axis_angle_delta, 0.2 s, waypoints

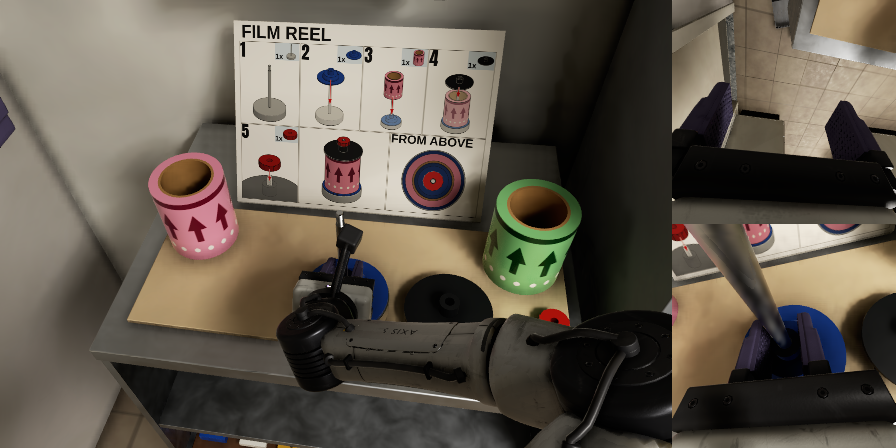R 591 -224 984, 89 -3 -45, -3 -100 0, 27. L 536 172 1257, 0 0 -100, 0 -100 0, 94. Base. Camera 148 -312 1607, 64 14 -75, 15 -99 -5

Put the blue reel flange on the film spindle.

right position: 0.0 0.0 0.0; rotation: 0.39 -0.74 0.56 0.2; gripper: 4.6
left position: 0.0 0.0 0.0
base: 0.0 -0.1 0.0
